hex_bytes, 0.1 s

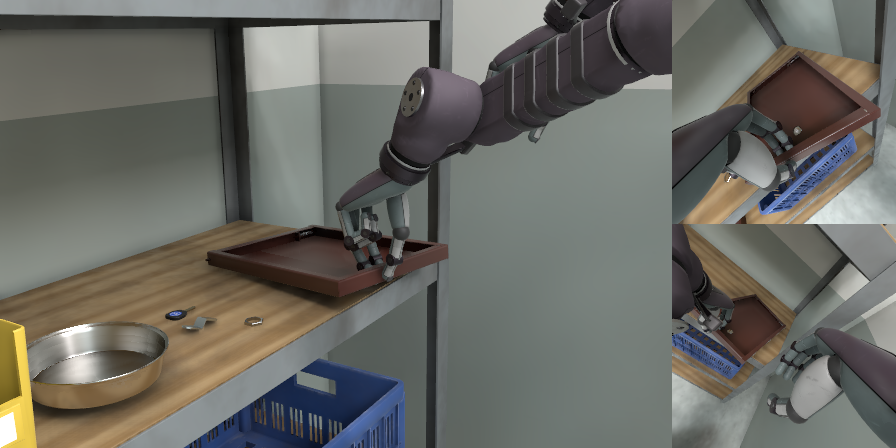R 255 137 1021, 0 100 0, -84 0 55, 29, tips 15 20 139, 21 64 140, 4 64 140, -12 66 136, -27 68 121. L 56 305 925, 4 100 -3, 73 -4 -68, 0, tips 15 -34 139, 24 -49 140, 6 -47 140, -9 -37 58, -23 -35 52. Camera 341, -1 25 97, 100 2 0

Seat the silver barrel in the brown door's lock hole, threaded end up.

800800800800800800BCD80080080080080080080080080080080080080080080080F7FD807800800800FFF800800800800800800800800800800800800800800800
